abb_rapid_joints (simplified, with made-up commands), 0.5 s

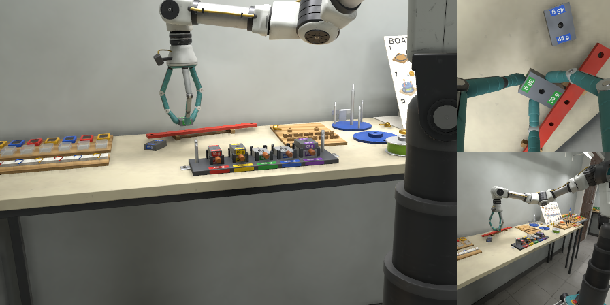R joints 51 40 -41 71 56 -98 65, 644 -436 70, -1 0 -100, 65 -76 -1, 33, tips 0 -20 198, 21 13 199, -21 12 199. Torso joints 419. Base. Camera 25 737 342, 37 -89 -27, -92 -38 -3
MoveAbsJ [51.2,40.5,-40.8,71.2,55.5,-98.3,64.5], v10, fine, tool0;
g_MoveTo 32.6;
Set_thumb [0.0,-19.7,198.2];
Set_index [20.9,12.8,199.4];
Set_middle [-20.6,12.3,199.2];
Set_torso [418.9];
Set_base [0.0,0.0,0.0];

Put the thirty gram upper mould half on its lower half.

MoveAbsJ [44.0,50.2,-42.2,91.2,62.4,-98.3,32.8], v200, fine, tool0;
g_MoveTo 17.2;
Set_thumb [0.0,-16.5,197.3];
Set_index [1.9,8.5,194.3];
Set_middle [-2.1,8.2,193.8];
